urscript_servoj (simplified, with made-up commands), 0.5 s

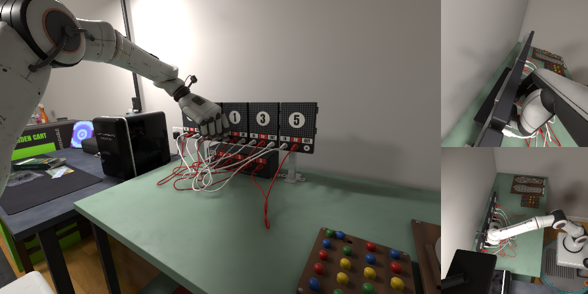R joints -22 33 70 -70 96 100, 750 95 903, 33 2 -94, -3 -100 -3, 0, tips 26 51 156, 26 81 157, 9 64 89, -14 61 80, -31 59 72. Torso joints 328. Base. Camera 131 -386 1097, 77 58 -28, 59 -81 -6
servoj([-0.3830, 0.5733, 1.2195, -1.2215, 1.6739, 1.7437])
rq_move(254)
set_thumb([0.026, 0.051, 0.156])
set_index([0.026, 0.081, 0.157])
set_middle([0.009, 0.064, 0.089])
set_ring([-0.014, 0.061, 0.080])
set_little([-0.031, 0.059, 0.072])
set_torso([0.328])
set_base([0.000, 0.000, 0.0000])

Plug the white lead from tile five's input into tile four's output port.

servoj([-0.3822, 0.5720, 1.2215, -1.2189, 1.6721, 1.7439])
rq_move(243)
set_thumb([0.027, 0.048, 0.156])
set_index([0.025, 0.087, 0.158])
set_middle([0.009, 0.064, 0.090])
set_ring([-0.013, 0.061, 0.080])
set_little([-0.032, 0.059, 0.072])
set_base([0.000, 0.000, 0.0002])
